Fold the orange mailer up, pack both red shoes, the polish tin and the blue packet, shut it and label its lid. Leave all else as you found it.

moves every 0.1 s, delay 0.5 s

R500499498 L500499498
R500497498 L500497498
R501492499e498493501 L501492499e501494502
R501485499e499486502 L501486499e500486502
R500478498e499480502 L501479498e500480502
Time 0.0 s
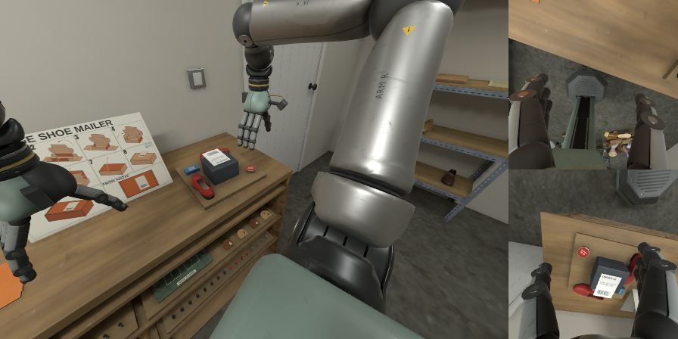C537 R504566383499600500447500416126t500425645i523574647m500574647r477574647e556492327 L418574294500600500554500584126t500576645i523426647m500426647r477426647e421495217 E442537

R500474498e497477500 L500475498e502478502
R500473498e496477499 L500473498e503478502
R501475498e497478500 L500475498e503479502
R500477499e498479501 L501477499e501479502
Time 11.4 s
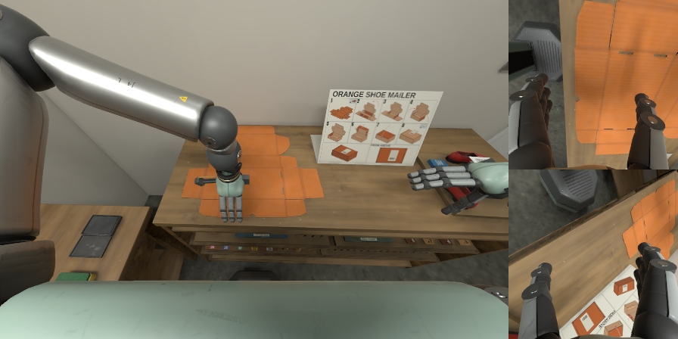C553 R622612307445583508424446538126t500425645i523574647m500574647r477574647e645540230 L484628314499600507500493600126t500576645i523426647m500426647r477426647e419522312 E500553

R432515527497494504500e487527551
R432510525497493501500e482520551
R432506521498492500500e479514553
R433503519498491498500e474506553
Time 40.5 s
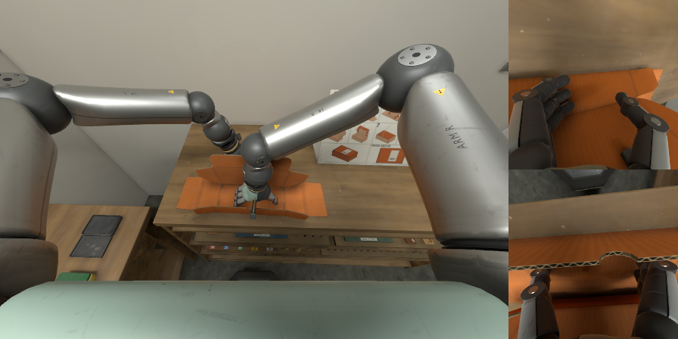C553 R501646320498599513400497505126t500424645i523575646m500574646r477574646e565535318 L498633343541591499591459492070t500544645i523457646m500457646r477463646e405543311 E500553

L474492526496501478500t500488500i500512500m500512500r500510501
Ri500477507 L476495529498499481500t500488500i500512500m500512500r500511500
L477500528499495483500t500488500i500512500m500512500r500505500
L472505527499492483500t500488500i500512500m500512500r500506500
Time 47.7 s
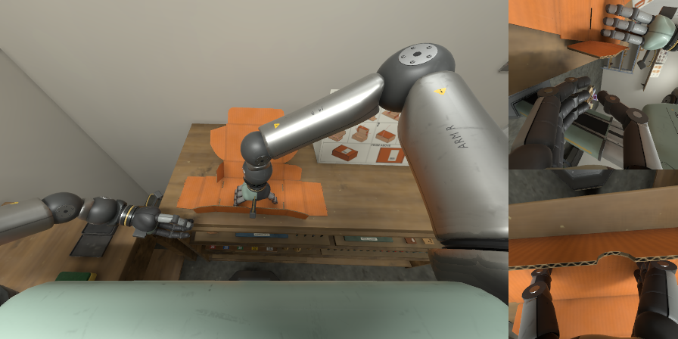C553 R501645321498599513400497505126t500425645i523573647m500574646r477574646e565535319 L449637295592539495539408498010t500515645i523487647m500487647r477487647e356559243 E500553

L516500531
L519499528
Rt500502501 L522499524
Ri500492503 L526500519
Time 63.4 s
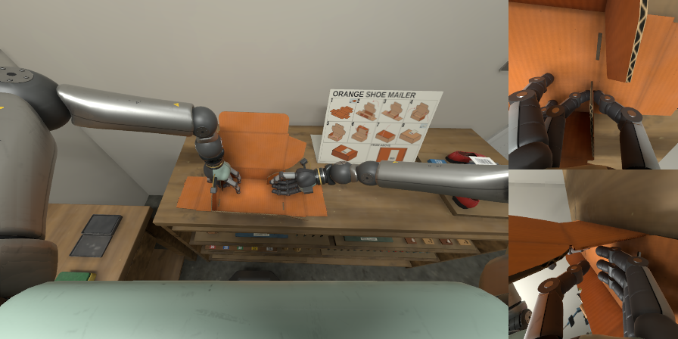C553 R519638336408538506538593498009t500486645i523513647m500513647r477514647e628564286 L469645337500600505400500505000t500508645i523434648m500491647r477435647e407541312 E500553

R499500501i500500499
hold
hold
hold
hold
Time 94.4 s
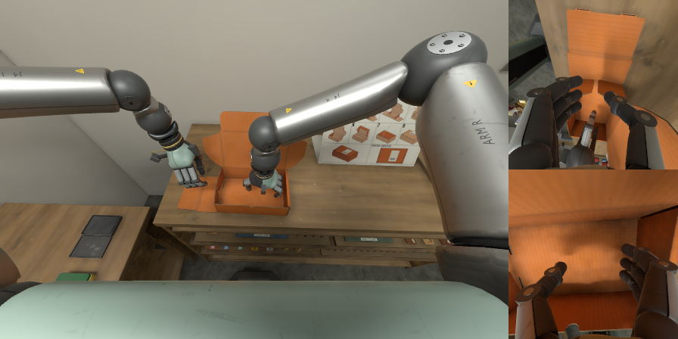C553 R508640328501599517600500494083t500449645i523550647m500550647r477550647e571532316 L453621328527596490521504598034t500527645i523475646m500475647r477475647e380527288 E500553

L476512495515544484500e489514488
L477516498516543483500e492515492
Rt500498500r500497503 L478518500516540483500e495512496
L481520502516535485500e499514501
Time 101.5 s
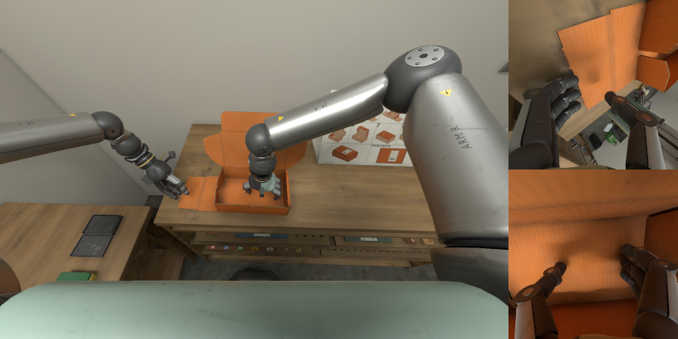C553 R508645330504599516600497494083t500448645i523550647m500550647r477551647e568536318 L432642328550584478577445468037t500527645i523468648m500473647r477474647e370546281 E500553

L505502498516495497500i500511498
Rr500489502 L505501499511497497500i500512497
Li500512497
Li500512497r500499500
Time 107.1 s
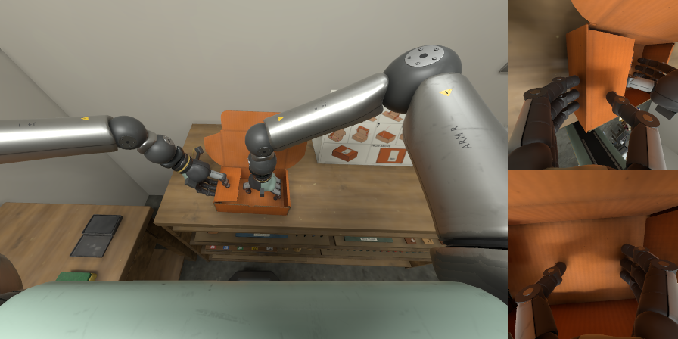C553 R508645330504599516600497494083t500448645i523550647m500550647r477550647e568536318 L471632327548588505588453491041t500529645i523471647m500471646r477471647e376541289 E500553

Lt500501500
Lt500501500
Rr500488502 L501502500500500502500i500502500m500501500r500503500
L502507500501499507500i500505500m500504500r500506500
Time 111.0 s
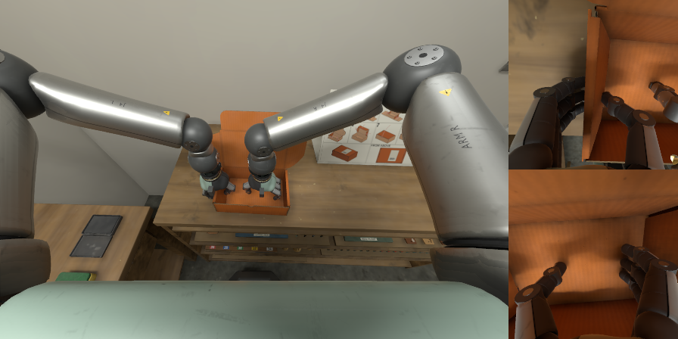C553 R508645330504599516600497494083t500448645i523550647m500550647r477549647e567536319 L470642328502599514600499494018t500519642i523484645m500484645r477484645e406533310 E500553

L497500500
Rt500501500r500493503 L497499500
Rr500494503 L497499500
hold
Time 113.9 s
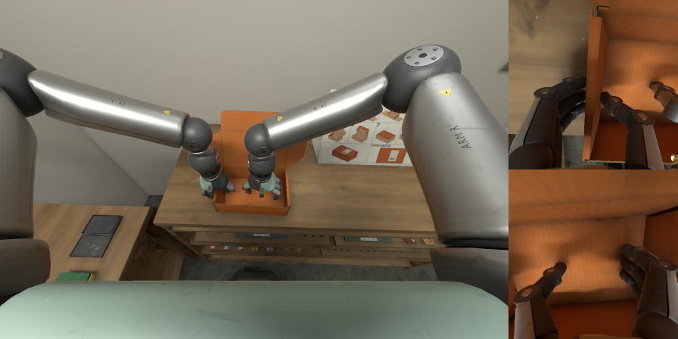C553 R508645329504599516600497494083t500449644i523550647m500550647r477550646e567536318 L469642327501599514600500494014t500517642i523485645m500485645r477486645e406532310 E500553

Li500511496m500509497r500511496
Lt500487494i500511496m500509497r500512496
Rr500496502
Rt500497500 Lt500486494
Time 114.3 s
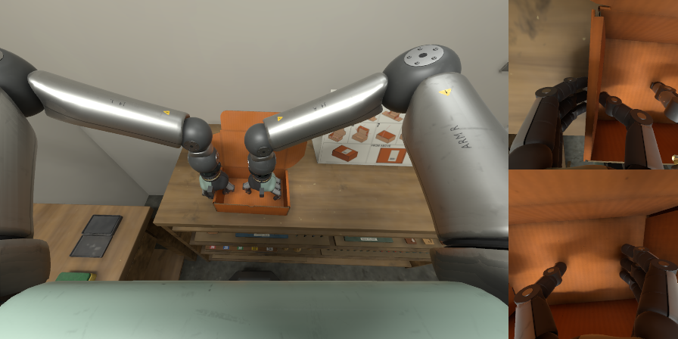C553 R508645329504599516600497494083t500449645i523550647m500550647r477550647e567536318 L469642327501599514600500494010t500515642i523487645m500487645r477487645e406532310 E500553

L501501500500500502500t500485493
L502504500500499503500
L502506500500499504500
Rt500496500 L501509500500499505500t500485493i500511496m500509496r500512495
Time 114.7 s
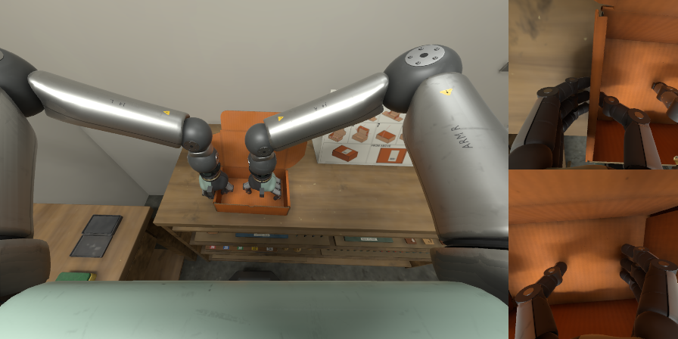C553 R508645329504599516600497495082t500449645i523550647m500550647r477550647e568536318 L469642327501599514600500494004t500511641i523489645m500489645r477489645e406532310 E500553

L501511500500499504500
L501513500500500503500t500484493i500510497m500509497r500511496
hold
L500513500
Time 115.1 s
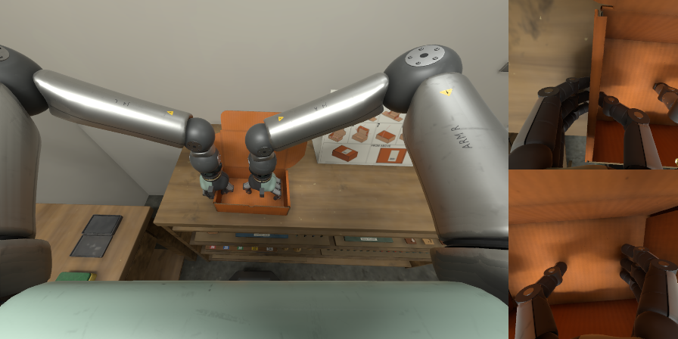C553 R508645330504599516600497495083t500449645i523550647m500550647r477550646e568536318 L469642328498599514600503495004t500511641i523489645m500489645r477490645e410532312 E500553

hold
hold
Rr500497503
hold
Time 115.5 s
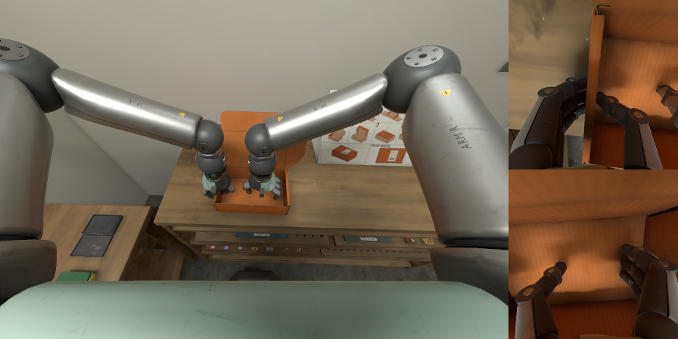C553 R508645330504599516600497495083t500449645i523550647m500550647r477550646e567536319 L469643328492599515599509495003t500510640i523489645m500489644r477489645e414532314 E500553

hold
L500510500
L500508500
Rr500498502 L500507500
Rt500496499 L499506500
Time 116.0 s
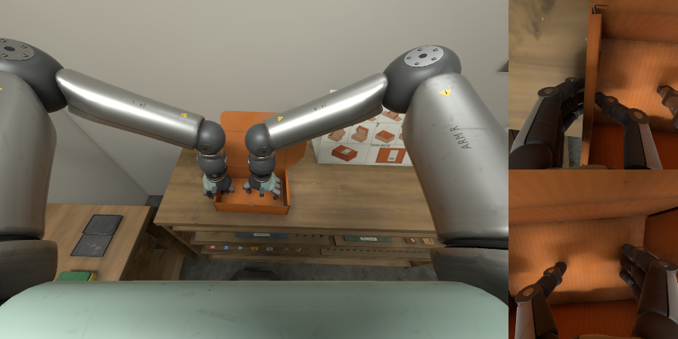C553 R508645330504599516600497495083t500448645i523550647m500550647r477550647e567536319 L469643328492598515599509495003t500509640i523488646m500488645r477489645e414532314 E500553

L499504500499500498500
L499503500499500497500
Rt500498500 L499502500500500497500
Rt500499500 L500500500500500497500
L500499500500500496500
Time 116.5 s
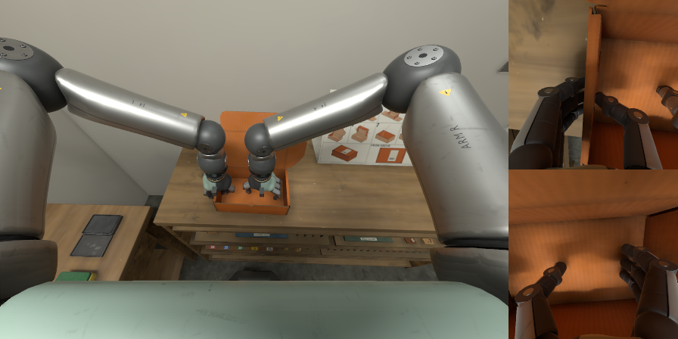C553 R508645330504599516600497495084t500448645i523550647m500550647r477550647e567536319 L469643328492599515599509495003t500509640i523488646m500488645r477489646e414532313 E500553

L500498500500501496500
L500496500500501497500
Rt500500501 Lt500483491i500512495r500513495
hold
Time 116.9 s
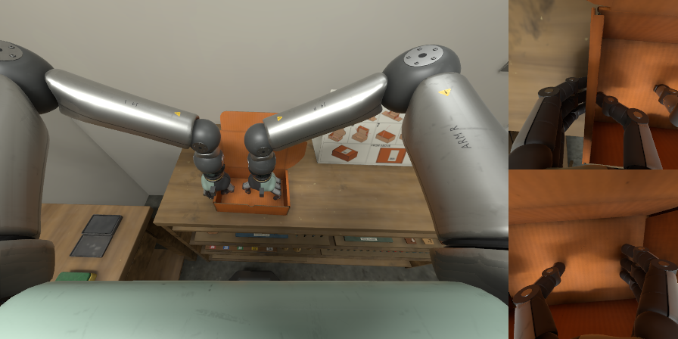C553 R508645329504599516600497494085t500447644i523550647m500550647r477550646e567536318 L469642327496599514600505495004t500510641i523488646m500488645r477489646e410532312 E500553

hold
L503500499t500489495i500507497m500506498r500508497
L505502499t500498499i500501499m500501499r500501499
Lt500501500i500499500m500499500r500499500
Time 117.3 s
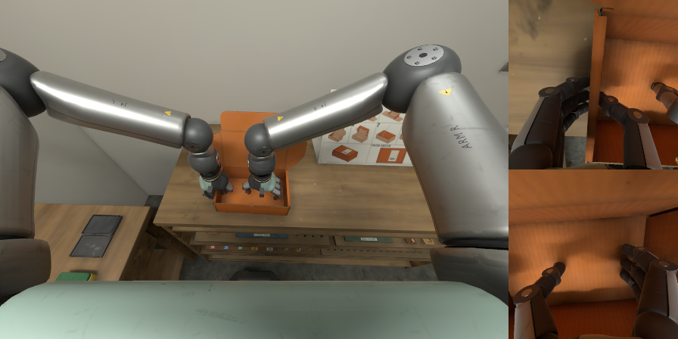C553 R508645329504599516600497494085t500447644i523550647m500550647r477550646e568536318 L469642327501599514600500494004t500511642i523489646m500489646r477489646e407533310 E500553

Rt500500501
Rt500499500 Lt500502500r500500499
Rt500499500r500496502 Lt500502500i500500499m500500499
Rt500500499 Lt500505500i500497499m500497499r500497499
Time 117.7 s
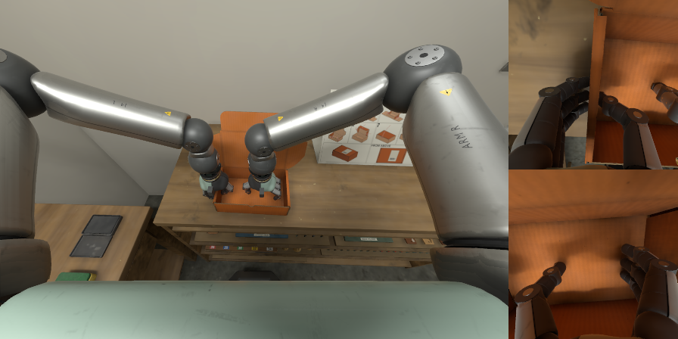C553 R508645329504599516600497494084t500448645i523550647m500550647r477551647e568536318 L469642327500599515600501494005t500510642i523488646m500488646r477488647e407533310 E500553

Lt500510502i500491500m500492500r500491500
Lt500510502i500490500m500490500r500489500
Rr500495502 Lt500508502i500493500m500493501r500492500
Rt500500501 Lt500505502i500498500m500497501r500498500
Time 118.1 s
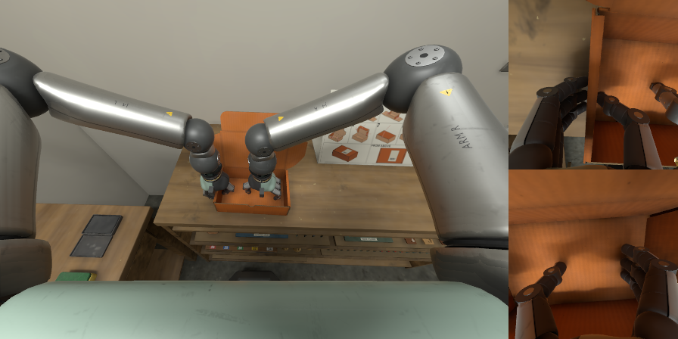C553 R508645329504599516600497494084t500448645i523550647m500550647r477551647e568536318 L470642327500599515600501494009t500512642i523485647m500486646r477486646e407533310 E500553

Rt500501501
L501501499t500502501m500501500
hold
L500501499
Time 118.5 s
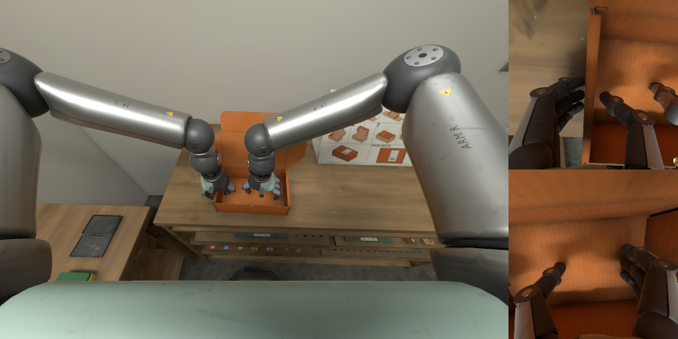C553 R508645329504599516600497494084t500448644i523550647m500550647r477551646e567536318 L470642327501599515600500494027t500521644i523477646m500477646r477476646e407533310 E500553

hold
Rr500495503
Rt500502501
Rr500494503 L501492500498500500500
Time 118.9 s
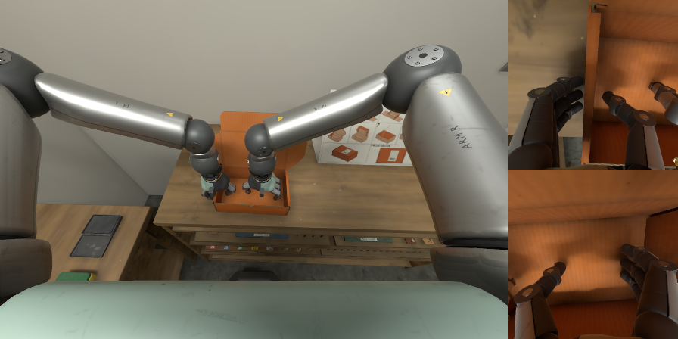C553 R508645329504599516600497495084t500448645i523550647m500550647r477551646e568536318 L470643327501599514600500494030t500524645i523477646m500477647r477477646e407533311 E500553

L501479501497500500500
L502468501495500500500e499478493
Rt500501500 L503464500494500501500
Rr500493502 L507466500493500501500
L513475499492499501500
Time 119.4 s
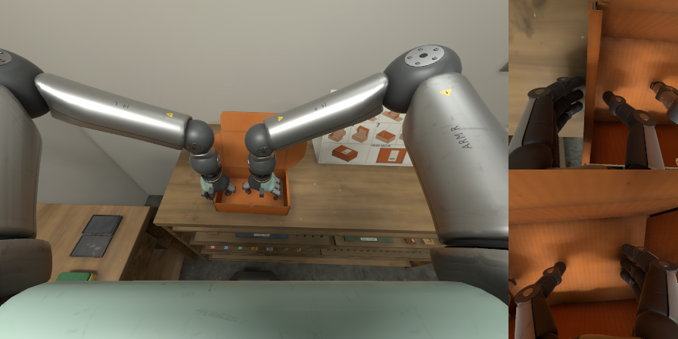C553 R508645329504599516600497494084t500448645i523550647m500550647r477551646e568536318 L470643327501599514600500494029t500524645i523477646m500477646r477477646e407533310 E500553

L515487500494499500500
Rt500502500 L511499500
Rr500493502 L506506500
L502509500
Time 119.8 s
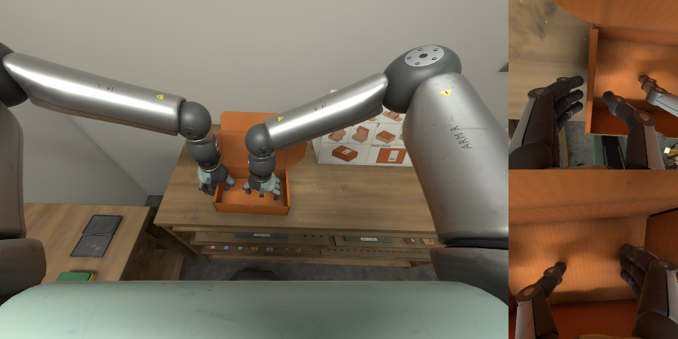C553 R508645329504599516600497495083t500448645i523550647m500550647r477551647e568536318 L470629327500600507600500494029t500524645i523477646m500477646r477477646e407524307 E500553

L500510500
L500509500
L500509499
Rr500492503 L501510499r500499501
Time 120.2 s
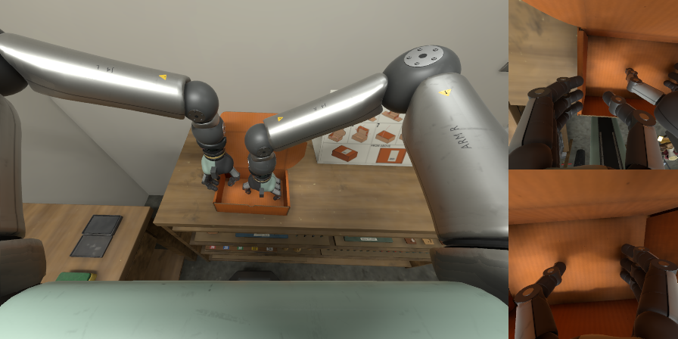C553 R508645329504599516600497494084t500448645i523550647m500550647r477551646e567536318 L475625326500600500600500495029t500524645i523477646m500477646r477477646e411523309 E500553

Rt500503500 L500510500i500498502m500498502
Lm500497502r500498502
L500509499i500497502r500497502
Li500496502m500496502
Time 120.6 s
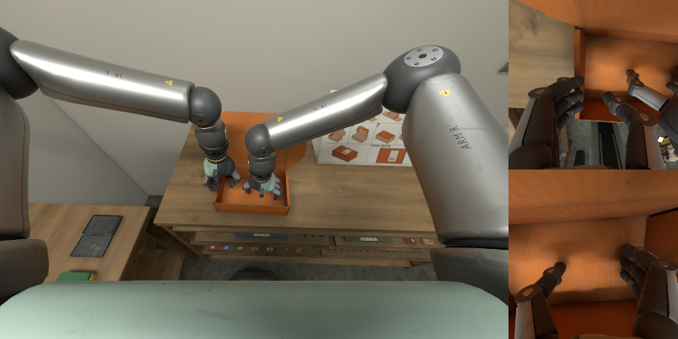C553 R508645330504599516600497494084t500448645i523550647m500550647r477551646e567536319 L475628327500600501600500495028t500524645i523478646m500478646r477478645e411525310 E500553

L500509499499501499500r500496502
Li500495502m500495502
Lr500496503
Lr500495503
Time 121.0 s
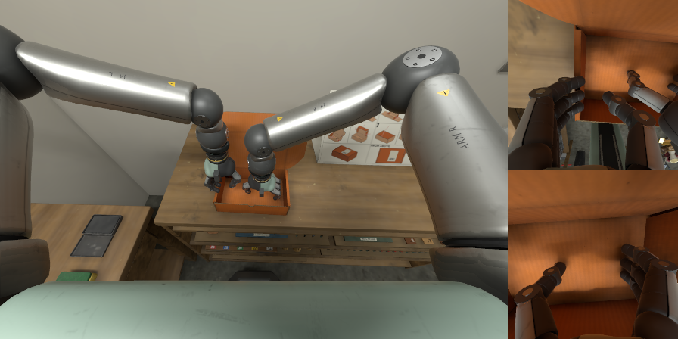C553 R508645330504599516600497495084t500448645i523550647m500550647r477551646e567536319 L475628327499600501600501495027t500524645i523479646m500479646r477479645e412525311 E500553

Rt500503500 Lm500495503
Li500495502
R502511499r500492502 L499509500m500495502
R502503499 L499500500
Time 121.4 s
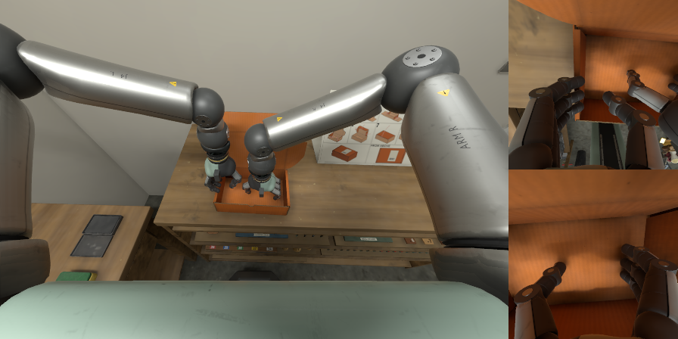C553 R508645330504599516600497495084t500448645i523550647m500550647r477550646e567536319 L475628327498600500600502494028t500524645i523478646m500478646r477478646e412525311 E500553

R501491499t500503501 L499490499i500496502r500496502
R500469499t500501501 L498477499r500496501
R501449497502502503500t500499500r500501500 L497469495501498499500i500501499m500501499r500501499
R505443493498513503500t500498500r500506499e518467487 L492472487499486500500i500503498m500503498r500503498e488485489
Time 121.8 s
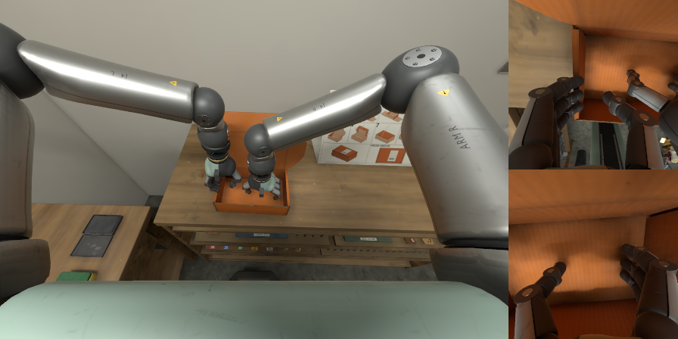C553 R508645330504599516600497495083t500448645i523550647m500550647r477550647e567536319 L475628327498600500600502494029t500524645i523477647m500477647r477477647e413525311 E500553

R512447491494526504500e520463483 L486479482497472500500e484490488
R525456487492535504500r500505499e530470481 L481485481495462501500i500502499m500502499e483488485
R536469480490540504500e540480480 L479490480494458502500i500501500m500501500e482491485
R545481474489542502500r500501499e545487478 L479492478494455503500e480499487
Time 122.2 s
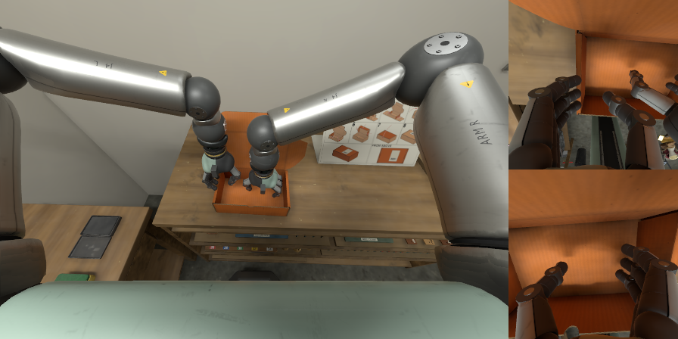C553 R508633328501599517600500493082t500450645i523550647m500550647r477543648e572528314 L475619325500600500600500495033t500524645i523474648m500474648r477474648e409520305 E500553

R548489472489542500500e546496478 L480492477494455505500e481498487
R549491471489543498500e544496475 L479493477494455506500e484494485
R550491470489543497500e543495471 L478493478494455506500e482496484
R549492470490542495500e541501471 L478493478495456507500
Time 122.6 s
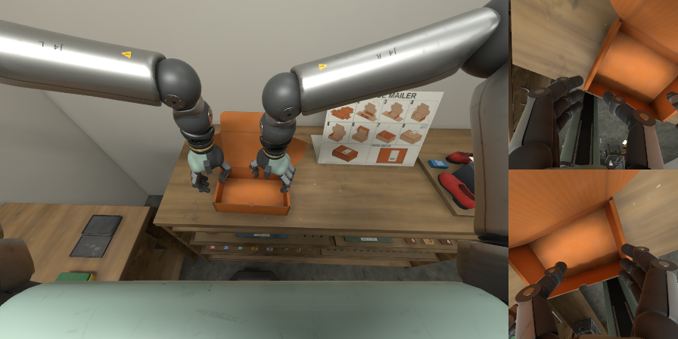C553 R518614323501600506585502448083t500449645i523550647m500550647r477549647e586515307 L467612318500600494589503545030t500524645i523477646m500477646r477477647e402515299 E500553

R547493471490540494500e537504471 L479493478495458508500e483501485
R530496482492525495500e521501481 L487496485496473506500e492499492
R512498493496510498500 L495499494498489503500e499498498
hold
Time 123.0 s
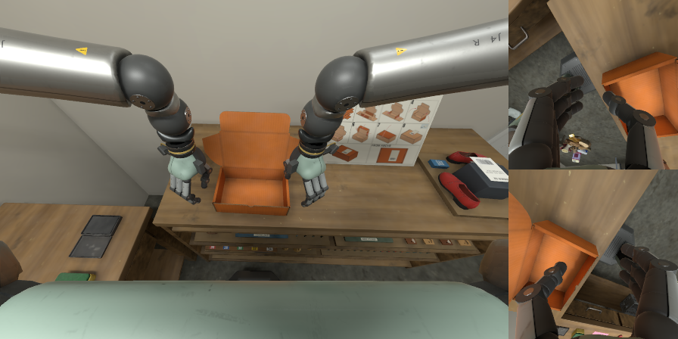C553 R539609311500599490539491408083t500449645i523550647m500550647r477550647e605512295 L457609308500599485541514590029t500524645i523477647m500477647r477477647e392513292 E500553

hold
R499500499500500499500
B500498500
B500493500
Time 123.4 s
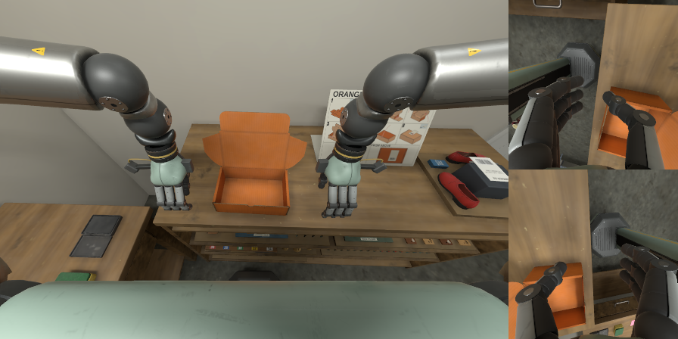C553 R552607303499598479500479402083t500449645i523550647m500550647r477550646e616513287 L451607302500598480500520598029t500524645i523477647m500477647r477477647e387513288 E500553

L501499499 B499487500
B499481499
B499475499
B499470499
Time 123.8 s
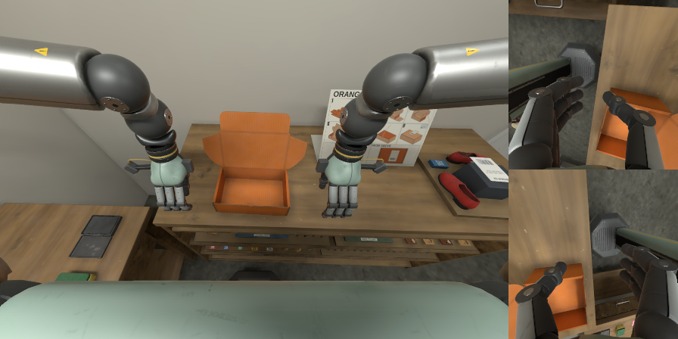C553 R552607303500598479500479402083t500449645i523550647m500550647r477550646e616513287 L452607302500598479500521598029t500524645i523477647m500477647r477477647e388513288 E500553

B498465499
B498460499
B497456499
B497451499
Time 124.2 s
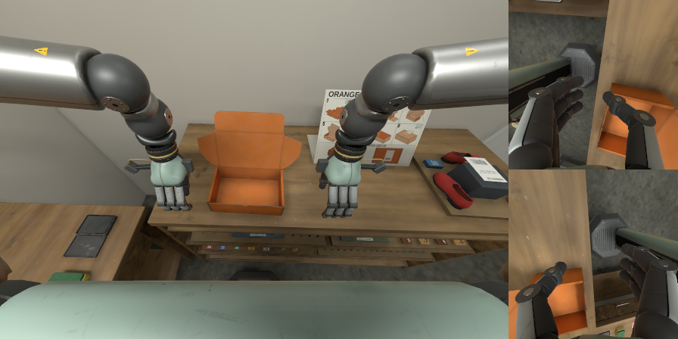C553 R552607303500598479500479402083t500449645i523550647m500550647r477550646e616513287 L452607302500598479500521598029t500524645i523477647m500477647r477477647e388513288 E500553

B497448499
B497443499
B497440498
B497436498
